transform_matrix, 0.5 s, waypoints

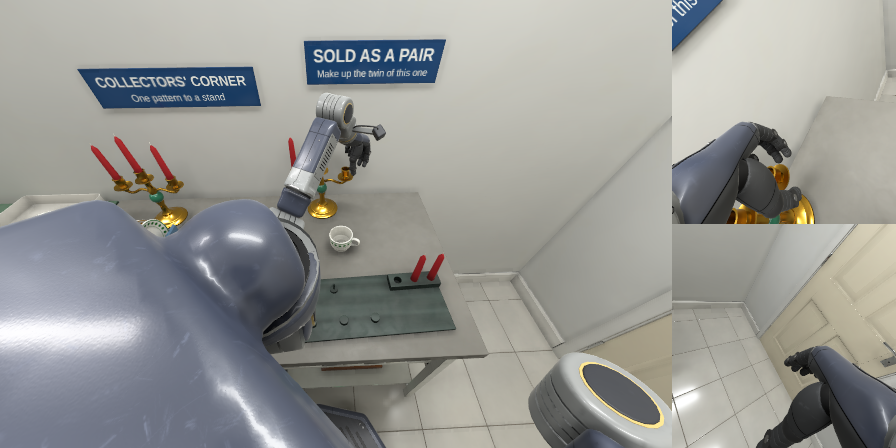R 398 -339 192, 0 0 -100, 100 0 0, 96, tips 15 -12 123, 21 106 124, 4 106 125, -13 107 122, -28 104 102. L 509 566 239, 1 1 -100, -91 -42 -1, 40, tips 15 -19 124, 24 -74 125, 6 -75 125, -10 -40 66, -21 -39 59. Base. Head 55 46. Camera 80 68 663, 39 57 -72, 82 -57 0
right matrix: 0.000 1.000 -0.004 0.398 1.000 0.000 0.000 -0.339 0.000 -0.004 -1.000 0.192; gripper: 0.096; thumb: 0.015 -0.012 0.123; index: 0.021 0.106 0.124; middle: 0.004 0.106 0.125; ring: -0.013 0.107 0.122; little: -0.028 0.104 0.102
left matrix: 0.420 -0.907 0.005 0.509 -0.907 -0.420 0.006 0.566 -0.004 -0.007 -1.000 0.239; gripper: 0.040; thumb: 0.015 -0.019 0.124; index: 0.024 -0.074 0.125; middle: 0.006 -0.075 0.125; ring: -0.010 -0.040 0.066; little: -0.021 -0.039 0.059
base: 0.000 0.000 0.000
head: 0.963 0.804

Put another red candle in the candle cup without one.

right matrix: 0.000 1.000 -0.002 0.398 1.000 0.000 0.001 -0.339 0.001 -0.002 -1.000 0.192
left matrix: 0.444 -0.896 -0.003 0.474 -0.896 -0.444 0.005 0.389 -0.006 0.001 -1.000 0.206; middle: 0.006 -0.074 0.125; ring: -0.010 -0.040 0.065
